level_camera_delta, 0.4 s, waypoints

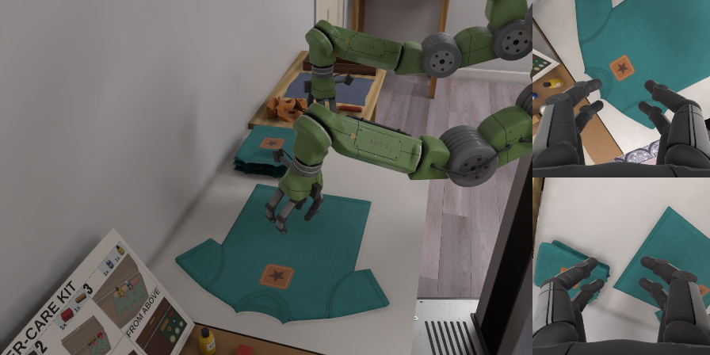R 127 698 1280, 0 100 0, 23 0 -97, 60, tips 18 -41 147, 18 35 147, -18 35 147, -18 -35 147. L 19 697 847, -21 97 15, 77 7 64, 60, tips 18 40 147, 18 -35 147, -18 -35 147, -18 35 147. Base. Camera 916, -3 57 82, 100 5 0

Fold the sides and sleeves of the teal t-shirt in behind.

R525531460500470500473t500509500i500494500m500494500r500506500 L511531479491531494474t500493500i500504500m500504500r500496500
